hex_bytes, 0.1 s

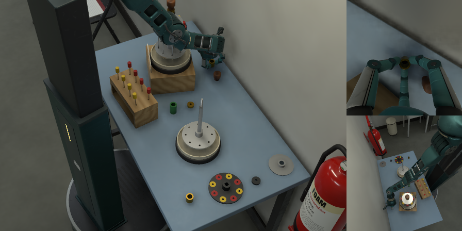R 179 1479 1453, 15 96 23, 44 14 -89, 21, tips 0 -18 152, 18 10 152, -15 8 152. Base. Camera 1503, 1 79 62, 100 -1 0

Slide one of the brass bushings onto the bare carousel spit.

8167FD79B7FC80180EF5F800800800800800800800800800800800800
